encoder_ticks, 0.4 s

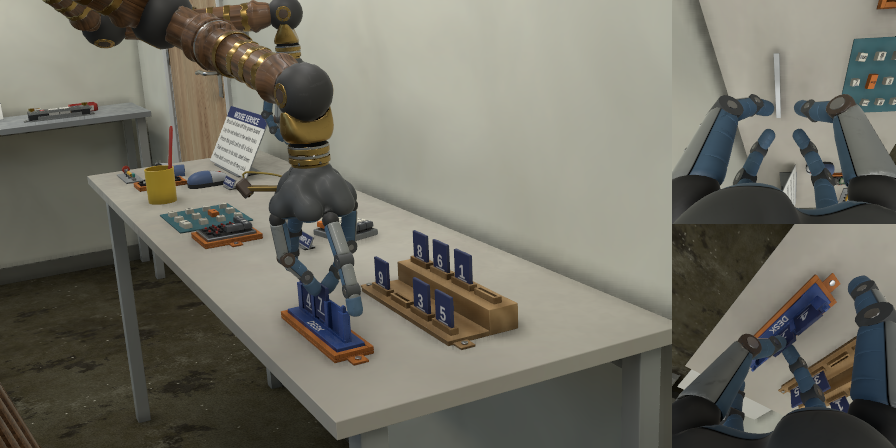R joints -45 67 111 106 120 78 98, 582 -332 82, 1 1 -100, 97 24 1, 0, tips 0 -9 178, 117 0 177, 0 10 179, -117 0 177. L joints 69 61 -84 84 61 -92 70, 677 532 163, 0 0 -100, -56 -83 0, 48, tips 0 34 179, 33 0 179, 0 -34 179, -33 0 179. Torso joints 487. Camera 398 -1579 514, 16 95 -26, 98 -19 -7
1532,2808,3315,3252,3410,2933,3163,0,0,-9,178,117,0,177,0,10,179,-117,0,177,2829,2746,1088,3008,2741,1001,2840,48,0,34,179,33,0,179,0,-34,179,-33,0,179,487

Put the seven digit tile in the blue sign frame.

1531,2796,3315,3244,3419,2932,3169,0,0,6,169,117,0,177,0,-14,163,-117,0,177,2829,2746,1088,3008,2741,1001,2840,48,0,34,179,34,0,179,0,-34,179,-34,0,179,487
